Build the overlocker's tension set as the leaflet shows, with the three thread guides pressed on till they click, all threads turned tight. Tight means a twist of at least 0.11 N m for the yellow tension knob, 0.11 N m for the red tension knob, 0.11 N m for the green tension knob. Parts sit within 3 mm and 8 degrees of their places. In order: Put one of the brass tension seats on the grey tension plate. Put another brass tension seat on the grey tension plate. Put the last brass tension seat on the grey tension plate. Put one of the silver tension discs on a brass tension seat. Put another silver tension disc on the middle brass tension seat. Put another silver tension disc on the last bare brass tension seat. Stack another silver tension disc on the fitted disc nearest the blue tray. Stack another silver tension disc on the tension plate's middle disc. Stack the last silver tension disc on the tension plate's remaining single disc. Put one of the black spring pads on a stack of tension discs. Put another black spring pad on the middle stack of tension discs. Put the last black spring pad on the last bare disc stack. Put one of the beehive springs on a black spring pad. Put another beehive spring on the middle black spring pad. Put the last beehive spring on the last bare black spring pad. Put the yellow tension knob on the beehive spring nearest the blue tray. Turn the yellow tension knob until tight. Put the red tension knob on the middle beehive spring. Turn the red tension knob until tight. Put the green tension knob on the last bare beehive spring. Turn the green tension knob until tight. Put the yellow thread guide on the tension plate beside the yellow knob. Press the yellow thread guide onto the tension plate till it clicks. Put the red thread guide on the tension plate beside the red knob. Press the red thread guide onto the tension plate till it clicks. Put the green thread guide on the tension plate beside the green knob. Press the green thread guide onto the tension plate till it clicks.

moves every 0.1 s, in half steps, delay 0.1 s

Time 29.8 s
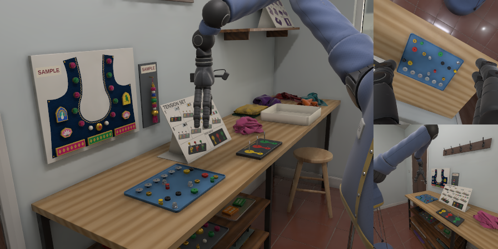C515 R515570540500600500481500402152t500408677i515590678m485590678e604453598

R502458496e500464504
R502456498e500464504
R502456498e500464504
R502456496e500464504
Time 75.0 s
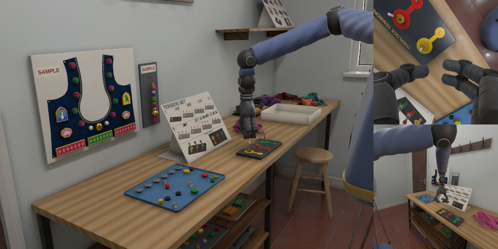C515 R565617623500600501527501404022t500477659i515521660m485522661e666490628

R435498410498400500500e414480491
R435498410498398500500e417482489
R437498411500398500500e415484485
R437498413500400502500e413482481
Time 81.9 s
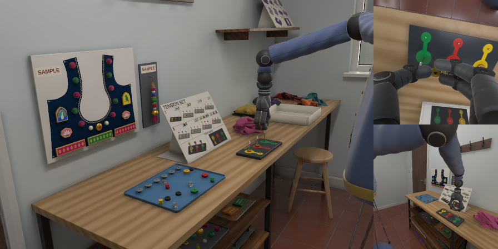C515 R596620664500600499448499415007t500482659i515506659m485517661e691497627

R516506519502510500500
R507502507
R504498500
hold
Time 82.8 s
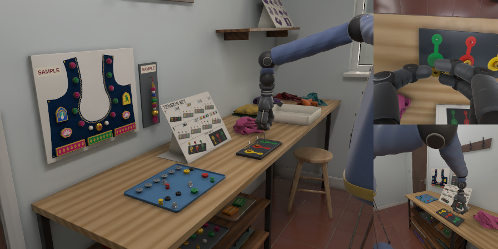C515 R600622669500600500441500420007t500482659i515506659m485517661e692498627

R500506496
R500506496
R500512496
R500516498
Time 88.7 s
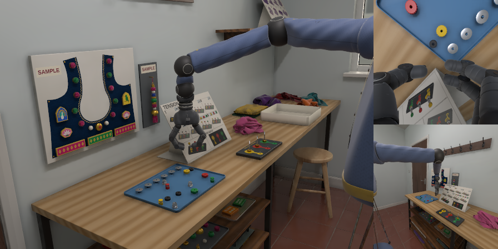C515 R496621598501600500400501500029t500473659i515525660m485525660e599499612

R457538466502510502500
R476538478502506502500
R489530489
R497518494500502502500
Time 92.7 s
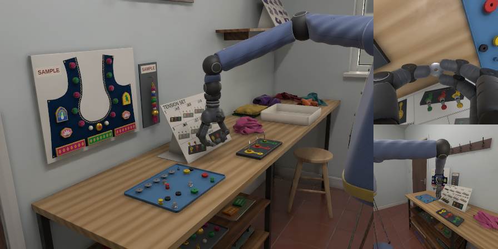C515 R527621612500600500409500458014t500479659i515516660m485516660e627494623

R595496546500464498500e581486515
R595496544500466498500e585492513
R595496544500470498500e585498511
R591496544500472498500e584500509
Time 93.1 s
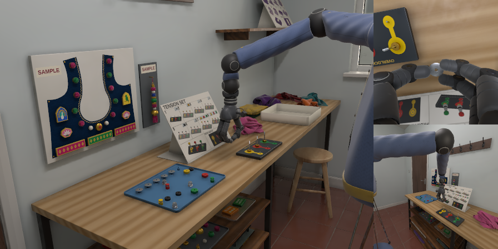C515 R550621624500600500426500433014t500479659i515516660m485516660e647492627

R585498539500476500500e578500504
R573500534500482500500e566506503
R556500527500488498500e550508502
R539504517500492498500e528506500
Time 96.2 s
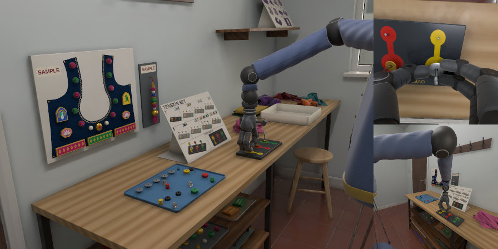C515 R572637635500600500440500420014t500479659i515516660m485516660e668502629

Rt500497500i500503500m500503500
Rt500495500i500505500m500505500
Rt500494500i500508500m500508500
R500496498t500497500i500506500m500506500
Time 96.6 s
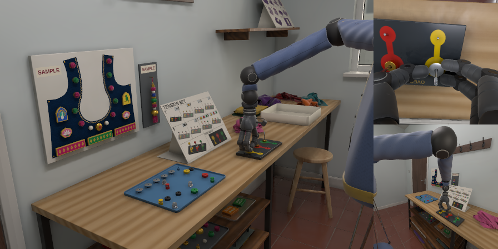C515 R572637635500600500440500420022t500475659i515520660m485520660e668502629

hold
hold
hold
R500488498
R500474498
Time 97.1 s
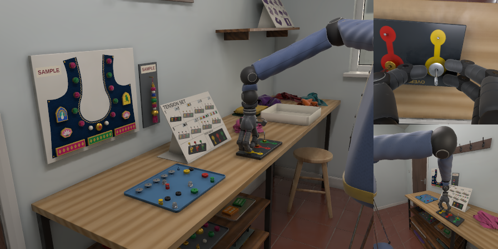C515 R572637635500600500440500420029t500473659i515525660m485525660e668502629

R500456496
R502440496
R498436496500498500500
R493444493e498478498
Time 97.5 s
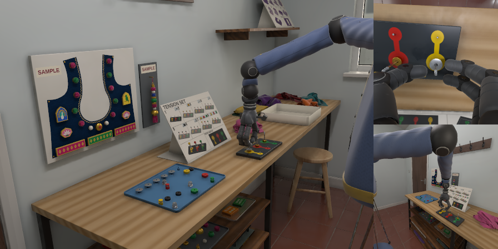C515 R572629635500600500440500420029t500473659i515525660m485525660e671499629

R477458484500494498500e478476498
R458468474500490498500
R437478463500484500500
R420484453500478500500
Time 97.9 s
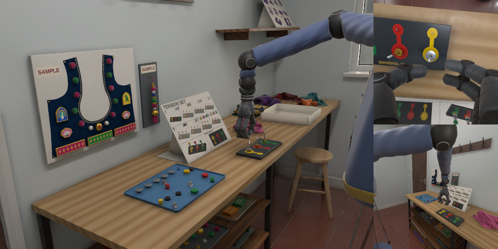C515 R567619632500600500444500417029t500473659i515525660m485525660e667494628

R412490447500472500500e408492494
R406494442500468500500e402492490
R406496442502466500500e403492486
R408498444502464500500e401496482
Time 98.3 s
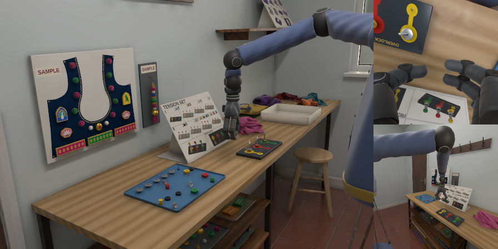C515 R548617622500600500462500407029t500473659i515525660m485525660e648491627

R408494444500462500500e403494478
R410496444500462502500e410500477
R412496447500462502500e410500473
R412496449500462502500e408500468
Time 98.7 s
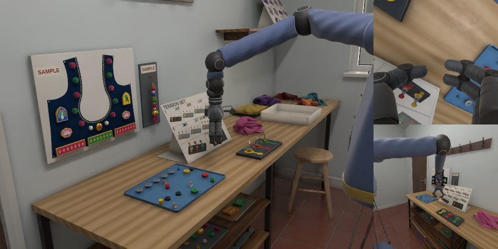C515 R528618610500600500490500400029t500473659i515525660m485525660e626489622

R412498447500462500500e409500464
R410498444500462500500e409502460
R406502444500464502500e405504454
R406506444500466502500
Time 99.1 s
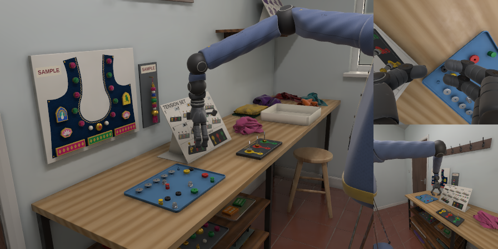C515 R510618600501600500516500401029t500473659i515525660m485525660e605488614

R410514444502468502500
R416522447502472502500
R429530456500478502500
R448538468500484502500
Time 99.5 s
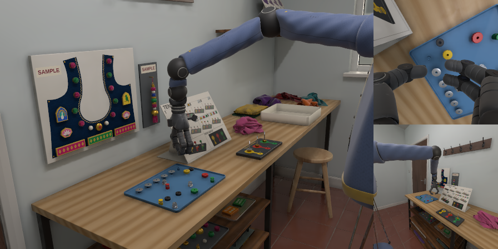C515 R488621587500600500543500410029t500473659i515525660m485525660e586490602

R470540479502490502500e462528475
R487532491502494502500
R496520496500496500500
hold
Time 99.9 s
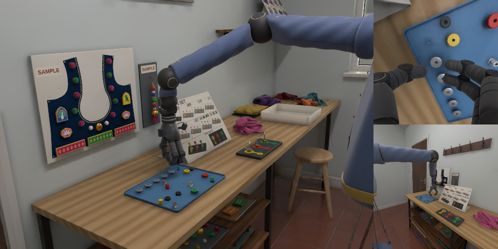C515 R480630583500600500551500414029t500473659i515525660m485525660e577495596

hold
hold
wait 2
R502498498
hold
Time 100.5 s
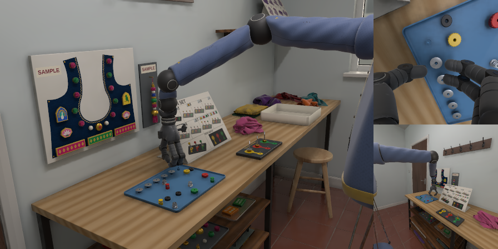C515 R479631582500600500551500414029t500473659i515525660m485525660e576496596

hold
hold
R500516498
R500536496
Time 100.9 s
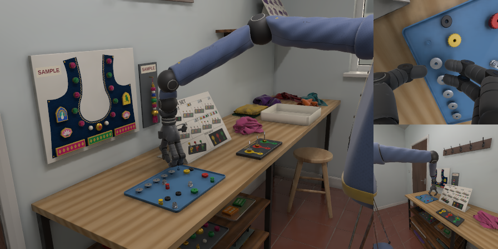C515 R480631583500600500551500414029t500473659i515525660m485525660e576496596

R500540496
R500530498
R500516498
hold
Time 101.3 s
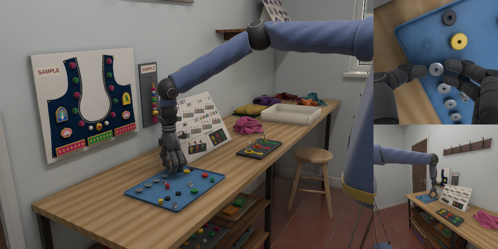C515 R480640583501600500551500414029t500473659i515525660m485525660e575502596

hold
hold
Rt500506500i500495500m500495500
Rt500507500
Ri500495500m500495500
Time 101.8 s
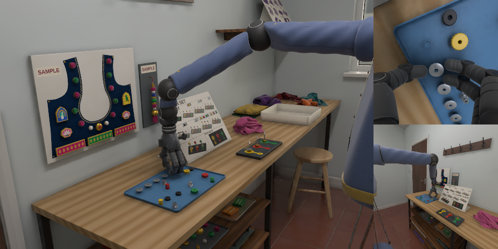C515 R479640582500600500551500414027t500474659i515524660m485524660e575502596

Rt500503500i500495500m500495500
Rt500498500i500495500m500495500
Rt500499499i500499499m500499499
Rt500501499i500500499m500499499
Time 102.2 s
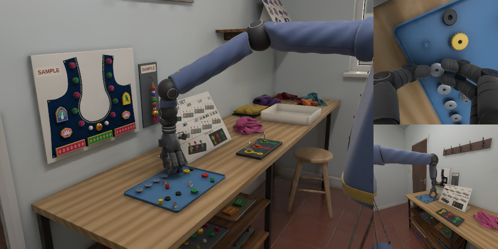C515 R479640582500600500551500414016t500479659i515517660m485518661e575502596

Rt500503499i500499499m500498499
R500496498
R500486498
R500474496
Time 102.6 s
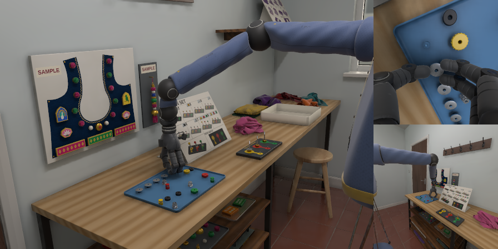C515 R479640583500600500551500414015t500479659i515517660m485517660e575502596

R502460498502502502500
R506450500500504502500
R519444512500508500500e519468512
R536444521500512498500
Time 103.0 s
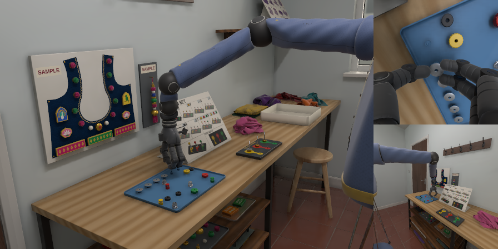C515 R480632583499600500550501413015t500479659i515517660m485517660e578498597

R555450535500516500500
R574464546500520500500
R584478553498524498500
R586488555498526498500e577498544
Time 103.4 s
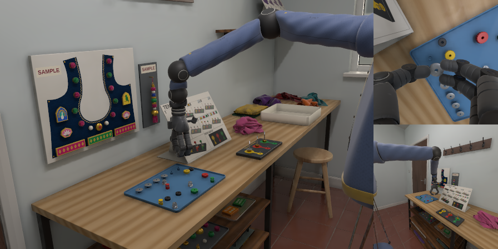C515 R492622590499600501539501408015t500479659i515517660m485517660e590491606

R586494555500526498500e579502543
R586494553500528500500e581504541
R586496553500530500500e581504537
R588498555500532498500
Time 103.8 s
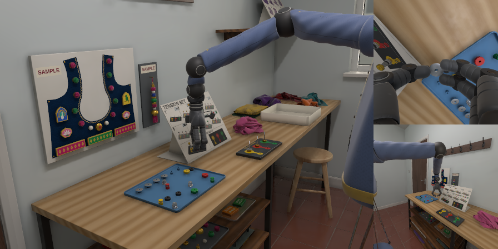C515 R510621603499600500520500402015t500479659i515517660m485517660e609490616

R588498555500532498500
R588498555500532498500
R588498555500532500500e586510525
R586498555500532500500e585508521
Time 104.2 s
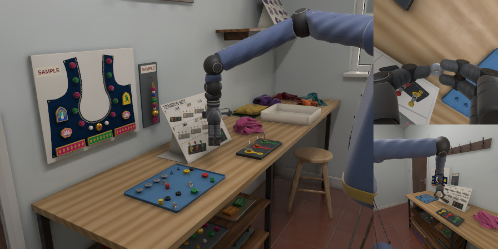C515 R530621616500600500495500400015t500479659i515517660m485517660e629491623

R586496555500532498500e581508517
R586496553500532498500e583512515
R586496555500530500500e581510511
R586496555500528500500
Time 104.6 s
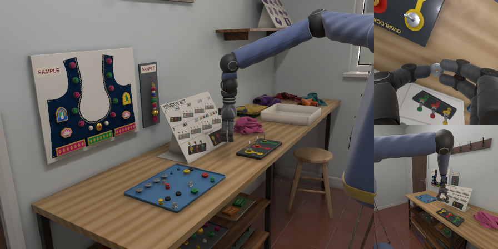C515 R547621627500600500474500403015t500479659i515517660m485517660e649492627

R586496555500528498500
R586496555500526498500
R582498551500522500500e574508500
R576498546502518500500
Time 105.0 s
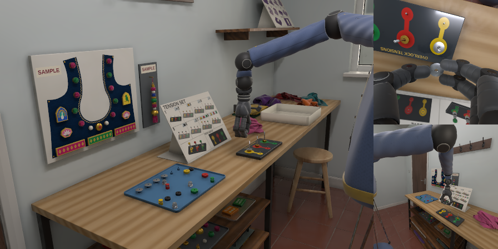C515 R568621642500600500451500413015t500479659i515517660m485517660e668495628

R565498539502514498500
R552500532500510498500
R534504521500506498500
R521506512
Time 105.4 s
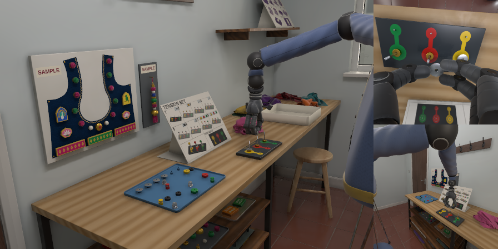C515 R581622650499600500443500418015t500479659i515517660m485517660e681496628

R510502505
hold
hold
R500496496
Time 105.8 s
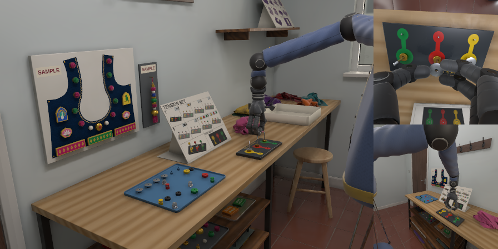C515 R586623653500600500441500419015t500479659i515517660m485517660e683497628

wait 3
R498496496
hold
hold
R500496498500502502500
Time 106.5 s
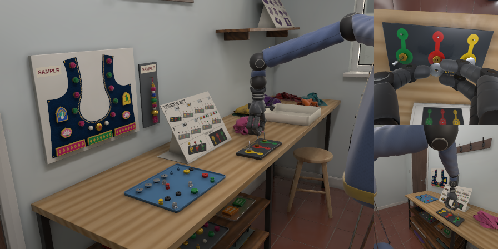C515 R586623653500600500441500419015t500479659i515517660m485517660e683497628

hold
R500500496
R500506496
R500508498
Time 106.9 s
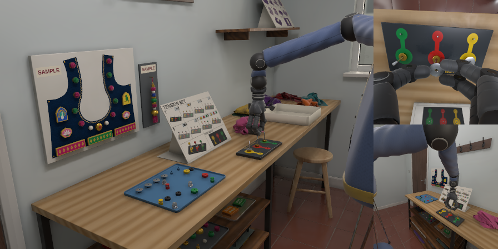C515 R585623653499600500440500420015t500479659i515517660m485517660e683497628

R500508498
R500506496
R502506496
R500510496
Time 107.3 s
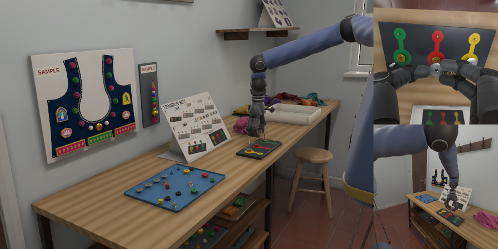C515 R585626653499600500440500420015t500479659i515517660m485517660e683498628

R500516498e488502501
R500522498e484508503
R500526498e488516503
R500530496
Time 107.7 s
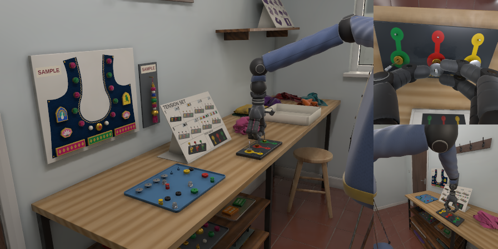C515 R585630653500600500440500420015t500479659i515517660m485517660e681499628

R500528498
R500518498
R500510496
R500504496
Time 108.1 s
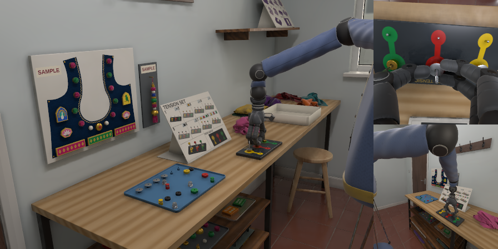C515 R585636653500600500440500420015t500479659i515517660m485517660e680502628

hold
hold
Rt500501499i500499500m500499499
Rt500500501i500499500m500499500
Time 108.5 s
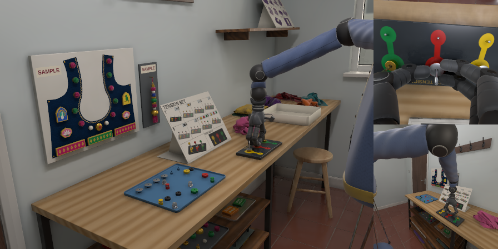C515 R585637653499600500440500420015t500479658i515517660m485517660e680502628

Rt500498500i500502500m500502500
Rt500497500i500503500m500503500
Rt500495500i500505500m500505500
Rt500495500i500507500m500507500
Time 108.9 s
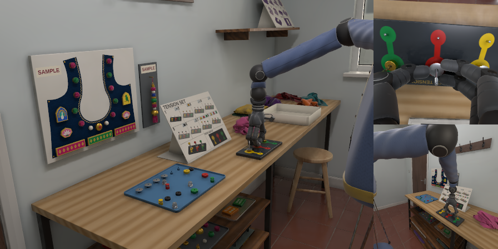C515 R585637653499600500440500420017t500478658i515517660m485518660e680502628

Rt500497500m500505500
hold
hold
hold
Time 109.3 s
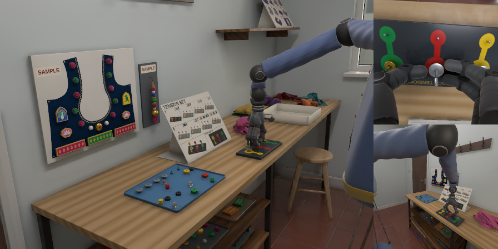C515 R585637653499600500440500420029t500473658i515525660m485525660e680502628

R500488498
R500474498
R500458498
R500442498
R498436496e506476497
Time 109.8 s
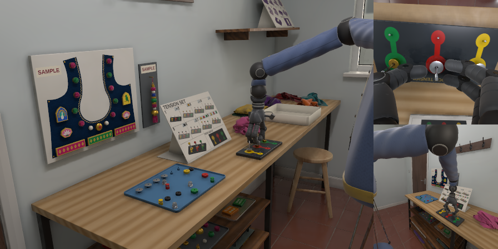C515 R585634653499600500440500420029t500473658i515525660m485525660e681501628

R495442492500502498500e498476498
R483454485500504498500e484486501
R466468475500506498500e468488503
R447480460500510500500e452494504
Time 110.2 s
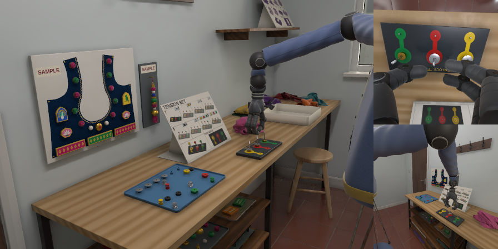C515 R584621652499600500439500421029t500473658i515525660m485525660e682496628

R432484448500514500500e444494503
R423488441500516500500e432496502
R417490437500520500500
R415494435500522500500
